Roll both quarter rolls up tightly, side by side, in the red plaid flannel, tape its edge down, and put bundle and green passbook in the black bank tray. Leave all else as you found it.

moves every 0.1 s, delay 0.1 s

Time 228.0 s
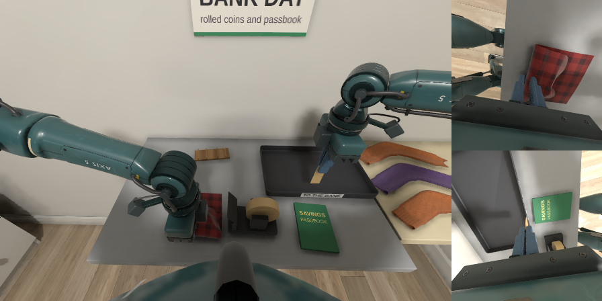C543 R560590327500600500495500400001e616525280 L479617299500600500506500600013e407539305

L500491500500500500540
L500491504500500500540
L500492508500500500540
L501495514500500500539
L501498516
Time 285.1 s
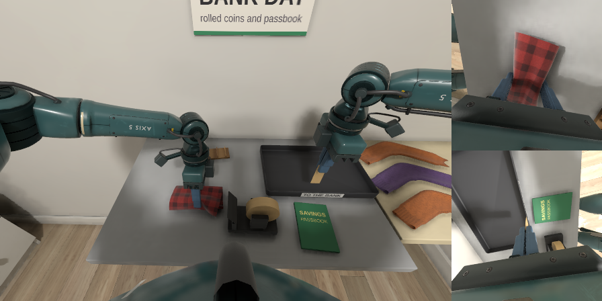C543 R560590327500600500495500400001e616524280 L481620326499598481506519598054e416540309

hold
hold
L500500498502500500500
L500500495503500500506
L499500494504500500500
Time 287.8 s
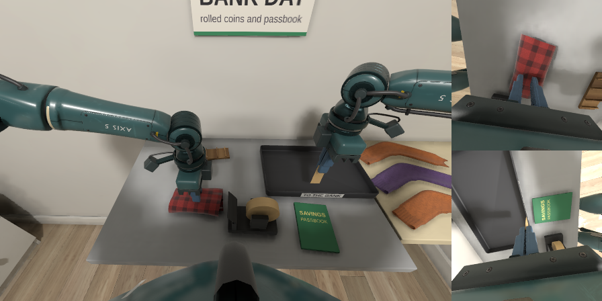C543 R560590327500600500495500400001e616524280 L481612323500600500506500600012e411532307

L500515502
L501512510
L502504520
L502502524
L502502526
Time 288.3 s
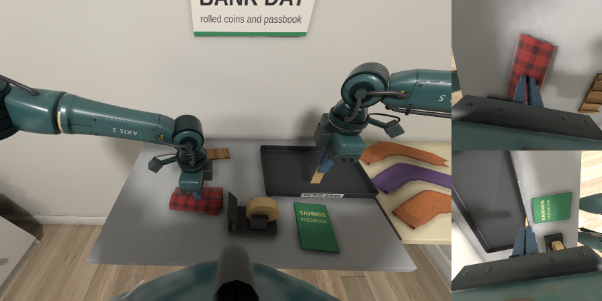C543 R560590327500600500495500400001e616524280 L481616327500600500506500600006e413534308

L502503526
L502501524
L501494514
L500487503
L499486486
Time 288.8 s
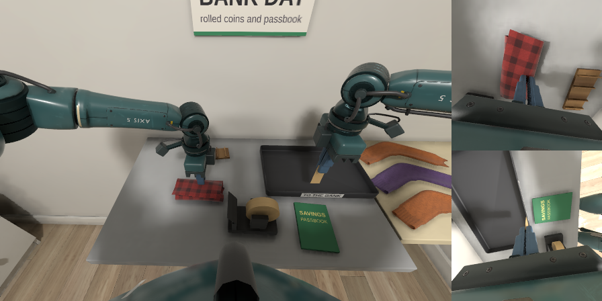C544 R560590327500600500495500400001e616524280 L481616338500600500506500600006e417536309

L498491474e490488495
L498497479
hold
L500500499
hold
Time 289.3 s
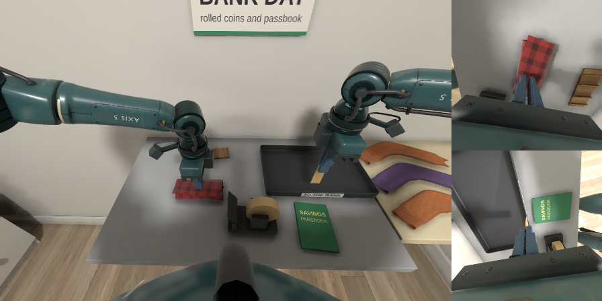C543 R560589327500600500495500400001e616524280 L481611331500600500506500600006e414531308

L500501500
L500505501
L500510501
L500513501
L500512503
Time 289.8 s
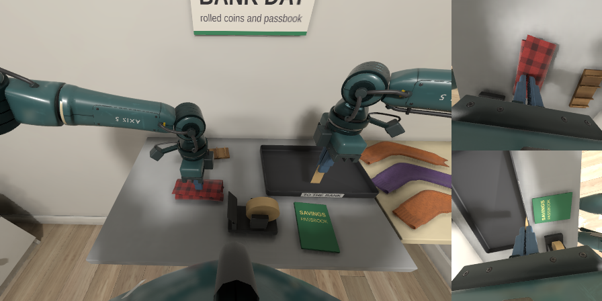C543 R560590327500600500495500400001e616524280 L481613331500600500506500600006e414532308

L501507511
L502503519
L502503524
L502503526
L502503525
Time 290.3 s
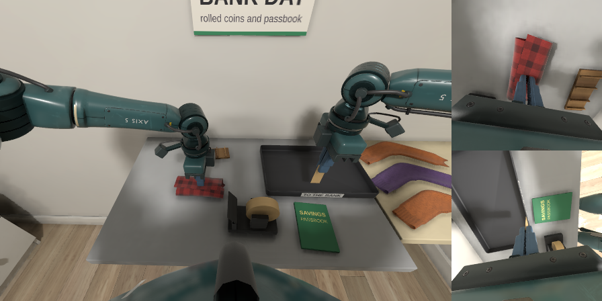C543 R560590327500600500495500400001e616524280 L481616338500600500506500600006e417535309

L502503525
L502503525499500499500
L502503525
L502503525
L502499524
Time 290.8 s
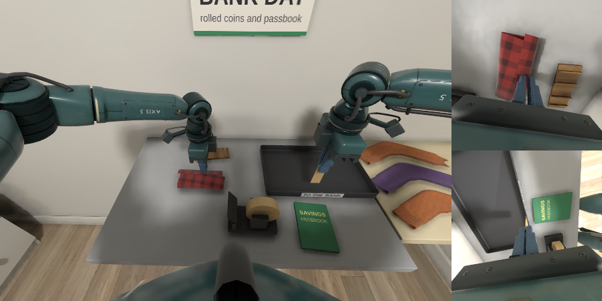C543 R560590327500600500495500400001e616524280 L482616351500600499506501600006e423538311

L501489517
L500480508501500500540
L500484498501500500540
L499494492500500500540
L499500489500500500540
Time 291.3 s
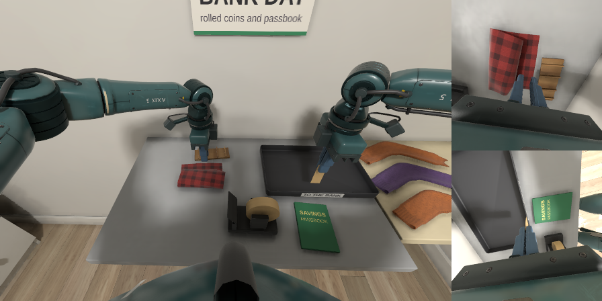C543 R560589327500600500495500400001e616524280 L483611358500600500506500600019e426537312

L499500489500500500540
L499500489500500500540
L499500489500500500540
L499500489500500500535
L499500489
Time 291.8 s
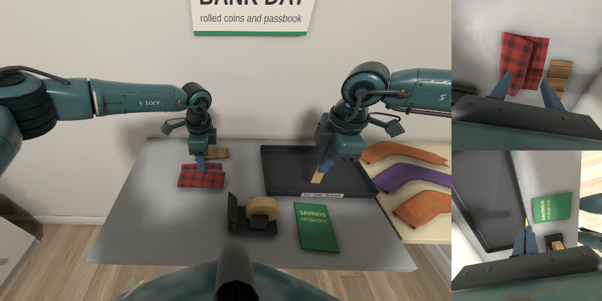C543 R560590327500600500495500400001e616524280 L482611352500600500506500600064e422536311

L499500488
L499500489e495494498
L500500493
hold
hold
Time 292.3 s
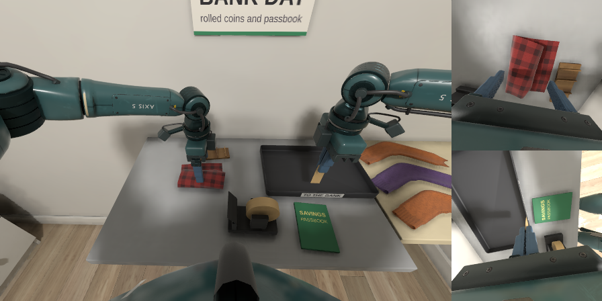C543 R560590327500600500495500400001e616524280 L482611347500600500506500600090e420534310

hold
L500509494
L501518488
L500524488
L500523493
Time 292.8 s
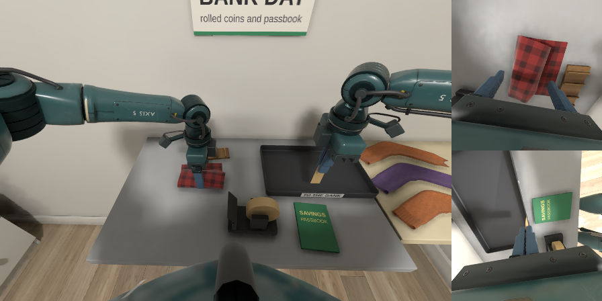C543 R560590327500600500495500400001e616524280 L482616344500600500506500600090e419536310

L500517491
L500508486
L499502482
L498500482
L498500481
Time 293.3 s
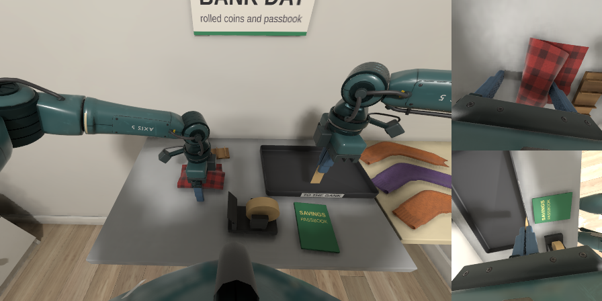C543 R560590327500600500495500400001e616524280 L482622337500600500506500600090e418538310

L499500483
L500500489
hold
hold
hold
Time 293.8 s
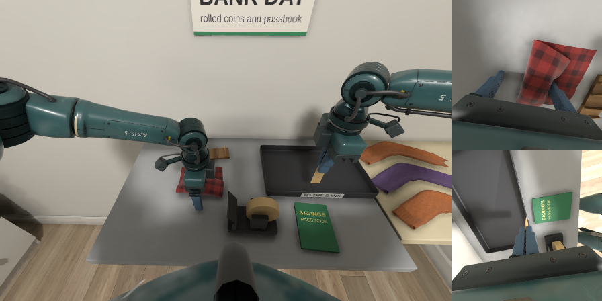C543 R560590327500600500495500400001e616524280 L482622331501600500506500600090e415538309

hold
L500500499500500501460
L500500499500500501460
L500500500500500500460
hold
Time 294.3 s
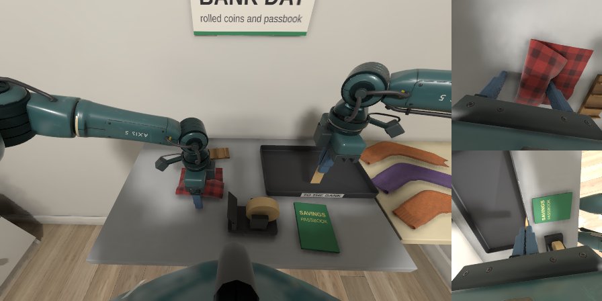C543 R560590327500600500495500400001e616524280 L482622331500600500506500600076e416538309

hold
L500501499
hold
hold
L500501500500500500496
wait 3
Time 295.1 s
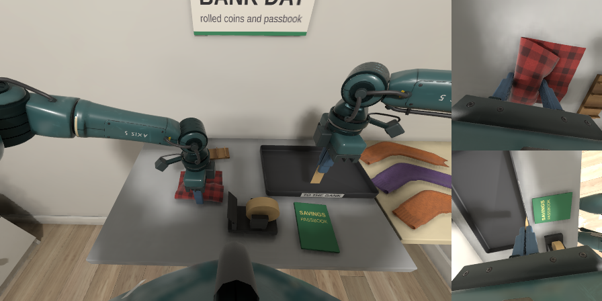C543 R560590327500600500495500400001e616524280 L482622331500600500506500600053e416538309

L499501497
L499500490
L498500482
L498500474
L498500470
L498500469e497497498
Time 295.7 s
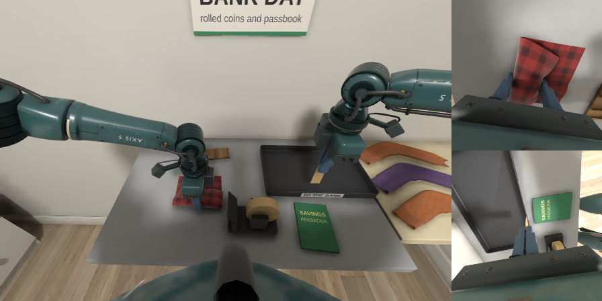C543 R560590327500600500495500400001e616524280 L481622324500600500506500600053e413537308

L499500470e496496498
L499501475e498498499
L499501481
L499501490
hold
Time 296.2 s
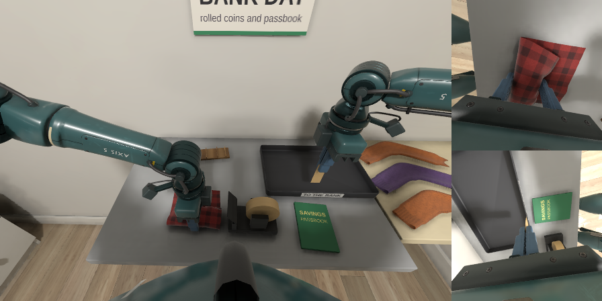C543 R560590327500600500495500400001e616524280 L481622311500600500506500600053e411536307

hold
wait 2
L500500500499500501514
L500500502497500501503
L500499504495500500500
L500498505493500500500
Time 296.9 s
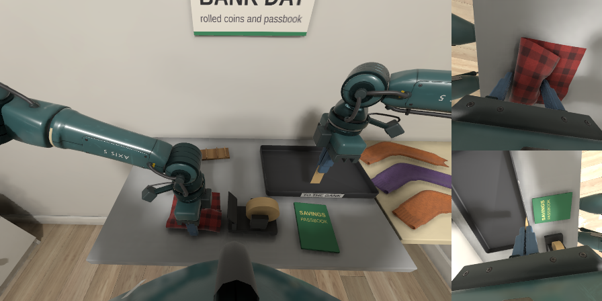C543 R560590327500600500495500400001e616524280 L480622310500600498506502600062e412536307

L500497504492500500500
L501497504493500500500
L501498504493500500500
L501498505493500501500
L501497505493500501500
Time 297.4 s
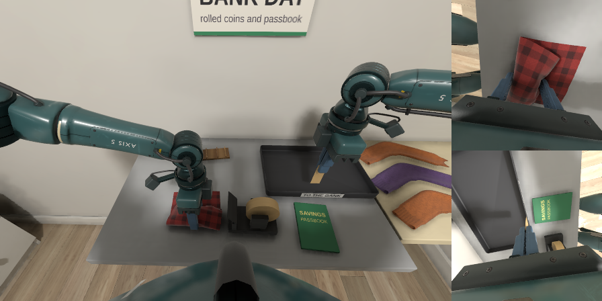C543 R560590327500600500495500400001e616524280 L480621312500599485506515599056e412537307

L500498503495500500500
L500499501
hold
hold
hold
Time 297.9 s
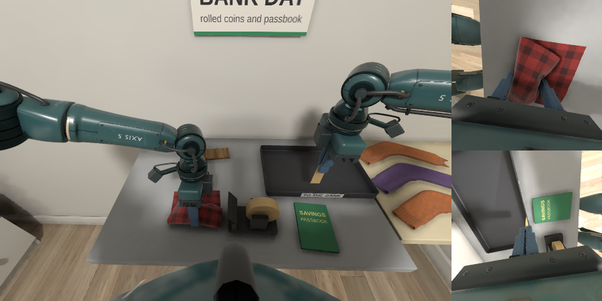C543 R560590327500600500495500400001e616524280 L481620313499598478505522597056e413538308

L500499504496500500500
L500498507492501500497
L501497508491500501509
L501498509492500501490
L501498509493500500497
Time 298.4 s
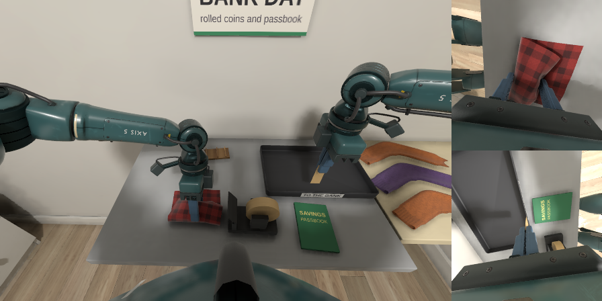C544 R560590327500600500495500400001e616524280 L481619316499595470506530595055e415540308

L500500510494500500495
L500502510495500500500
L501500511496500500494
L501501511496500500500
L501502511496500500495
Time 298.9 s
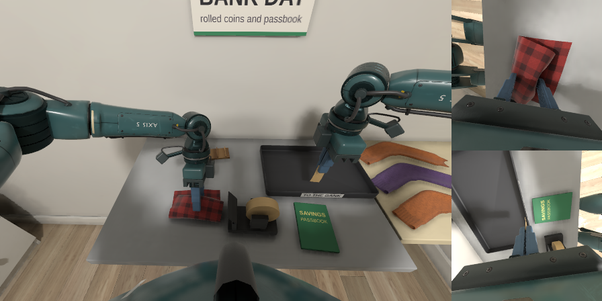C543 R560590327500600500495500400001e616524280 L481619321498592460505540591042e419542310

L501501510496500501500
L501500510495500501494
L501500509492501500500
L500499508490500500500
L500499504493500500500
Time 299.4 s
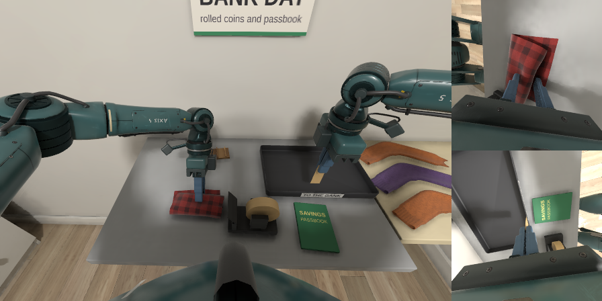C543 R560590327500600500495500400001e616524280 L481619326497587451505549587031e425546311

hold
hold
L500501500500500500496
hold
hold
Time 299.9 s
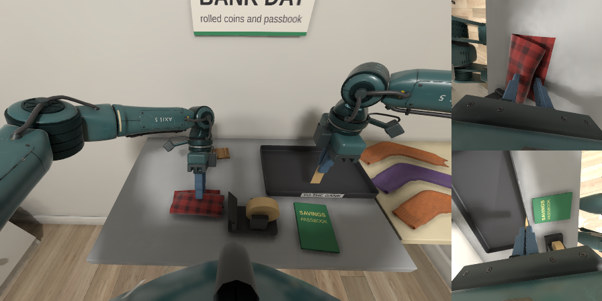C543 R560590327500600500495500400001e616524280 L481619327497584445505555583027e428547312

L500501500
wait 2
L500494501509500500500
L500487501518500500489
Re500500500 L499484496525500499500e471467493
L498488489527500499485e469467490
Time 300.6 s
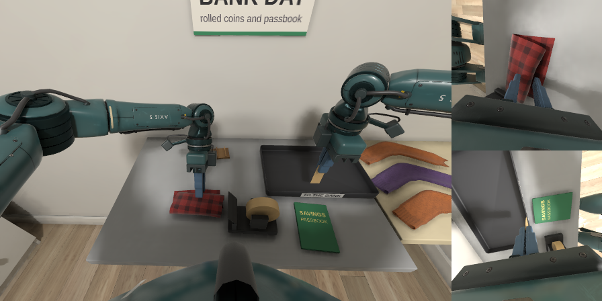C544 R560590327500600500495500400001e616524280 L481616327497590456505545589023e424543311

L498494482527500499500
L498500477524500499500
L499508480516500498500
L500513490508500499500
L501511505503500500500
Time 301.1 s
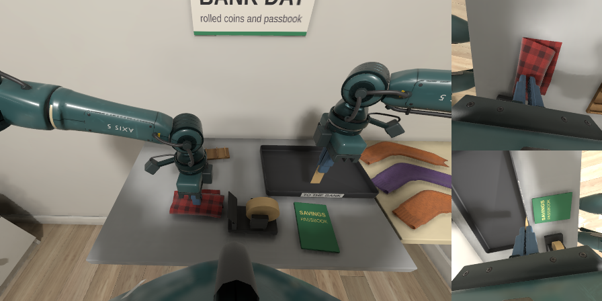C543 R560590327500600500495500400001e616524280 L481615319500600498506502600007e412532307

L502504517501500500500
L501502523
L501502524
L502503523
L502503524
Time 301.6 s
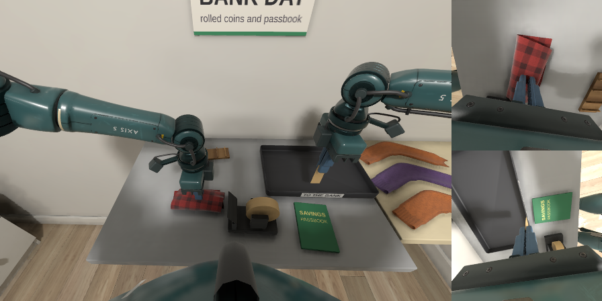C543 R560590327500600500495500400001e616524280 L481616328500600500506500600007e414533308

L501503524
L501503524
L502503524e511502504
L502501522
L501492514
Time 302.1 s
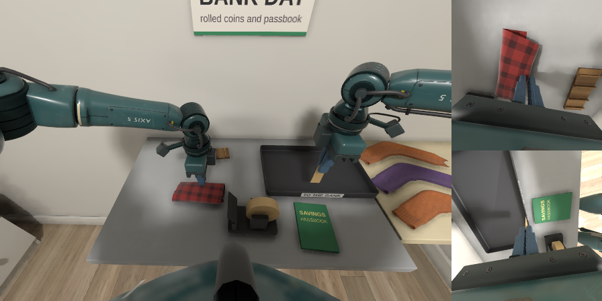C543 R560590327500600500495500400001e616524280 L482616339500600500506500600007e418535310

L500483505500500499540
L500485497500500500540
L499494492500500500540
L500499489500500500540
L499499489500500500540
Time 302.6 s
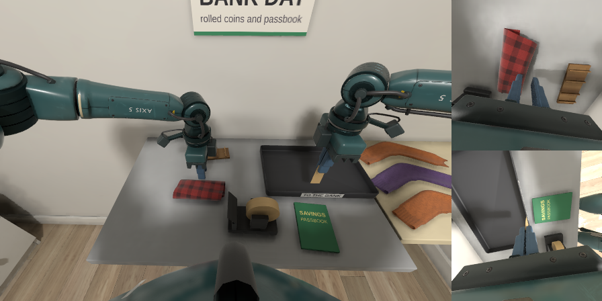C543 R560590327500600500495500400001e616524280 L482612341500600500506500600024e418532309

L499499489500500500540
L499499490500500500538
L499500489
L499500490
L500500493
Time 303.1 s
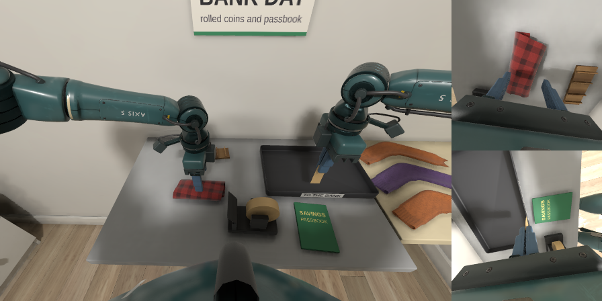C543 R560590327500600500495500400001e616524280 L482611335500600500506500600074e415531308

L500500498
hold
hold
L500510499
L500520499
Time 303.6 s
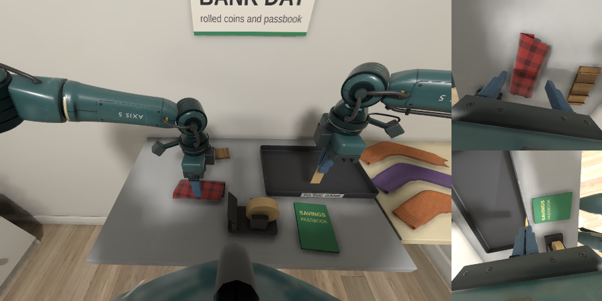C543 R560590327500600500495500400001e616524280 L482611334500600500506500600080e415531308

L500526499500500500497
L500524499
L500515499
L500506500
hold
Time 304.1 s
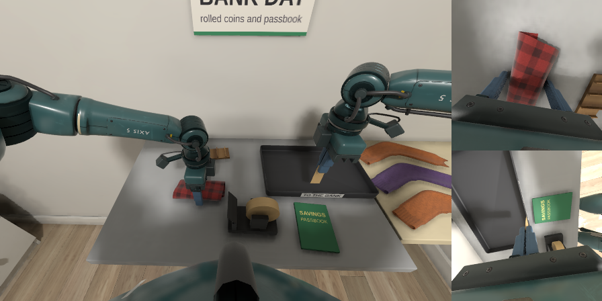C544 R560590327500600500495500400001e616524280 L482622333500600500506500600077e417537309

L500500500500500500472
hold
hold
hold
L500500501
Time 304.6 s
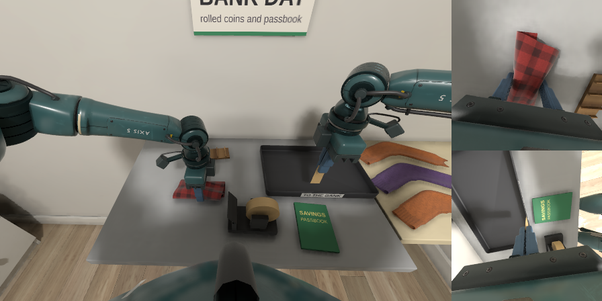C543 R560590327500600500495500400001e616524280 L482622333500600500506500600053e417537309

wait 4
L500500501
L500500500
L500500490
L499500480e496493498
L498499473e493493497
L498499473
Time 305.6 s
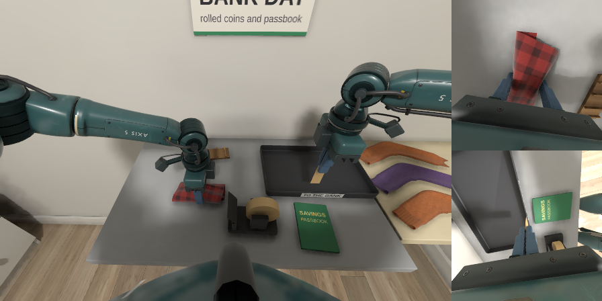C543 R560589327500600500495500400001e616524280 L482621329500600500506500600053e415535308

L498500477
L499500483500500500515
L499500490
hold
L500500500
